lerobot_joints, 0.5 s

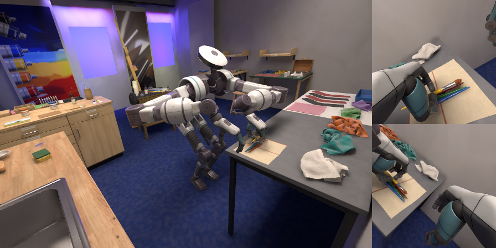R joints 68 86 -25 126 75 -63 25, 631 -397 897, 1 0 -100, 96 26 1, 72, tips 22 12 153, 30 104 155, 6 104 154. L joints 118 13 -84 112 47 -104 97, 654 -166 845, -1 0 -100, -100 -9 1, 0, tips 24 -44 133, 28 -69 135, 9 -56 80. Torso joints 281. Base. Camera 1107 -1068 1407, -72 57 -41, 65 76 -8
{"right_j1.pos": 67.6, "right_j2.pos": 85.5, "right_j3.pos": -25.0, "right_j4.pos": 125.6, "right_j5.pos": 75.2, "right_j6.pos": -63.0, "right_j7.pos": 25.2, "right_grip.pos": 60, "right_thumb_x.pos": 21.6, "right_thumb_y.pos": 12.2, "right_thumb_z.pos": 153.3, "right_index_x.pos": 29.6, "right_index_y.pos": 104.2, "right_index_z.pos": 154.8, "right_middle_x.pos": 5.8, "right_middle_y.pos": 104.3, "right_middle_z.pos": 154.3, "left_j1.pos": 117.5, "left_j2.pos": 13.0, "left_j3.pos": -84.2, "left_j4.pos": 112.4, "left_j5.pos": 47.0, "left_j6.pos": -103.6, "left_j7.pos": 97.0, "left_grip.pos": 0, "left_thumb_x.pos": 24.5, "left_thumb_y.pos": -44.3, "left_thumb_z.pos": 132.8, "left_index_x.pos": 27.6, "left_index_y.pos": -69.2, "left_index_z.pos": 135.1, "left_middle_x.pos": 8.7, "left_middle_y.pos": -55.6, "left_middle_z.pos": 80.4, "t1.pos": 280.7, "forward.pos": 0.0, "left.pos": 0.0, "turn_left.pos": 0.0}

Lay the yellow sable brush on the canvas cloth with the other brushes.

{"right_j1.pos": 67.6, "right_j2.pos": 85.6, "right_j3.pos": -25.0, "right_j4.pos": 125.6, "right_j5.pos": 75.3, "right_j6.pos": -62.9, "right_j7.pos": 25.2, "right_grip.pos": 60, "right_thumb_x.pos": 21.6, "right_thumb_y.pos": 11.9, "right_thumb_z.pos": 153.3, "right_index_x.pos": 29.6, "right_index_y.pos": 104.0, "right_index_z.pos": 154.8, "right_middle_x.pos": 5.8, "right_middle_y.pos": 104.1, "right_middle_z.pos": 154.2, "left_j1.pos": 117.0, "left_j2.pos": 13.1, "left_j3.pos": -84.6, "left_j4.pos": 112.5, "left_j5.pos": 46.2, "left_j6.pos": -103.0, "left_j7.pos": 97.0, "left_grip.pos": 0, "left_thumb_x.pos": 25.1, "left_thumb_y.pos": -46.6, "left_thumb_z.pos": 131.9, "left_index_x.pos": 28.2, "left_index_y.pos": -65.6, "left_index_z.pos": 133.2, "left_middle_x.pos": 8.8, "left_middle_y.pos": -55.6, "left_middle_z.pos": 80.3, "t1.pos": 280.7, "forward.pos": 0.0, "left.pos": 0.0, "turn_left.pos": 0.0}
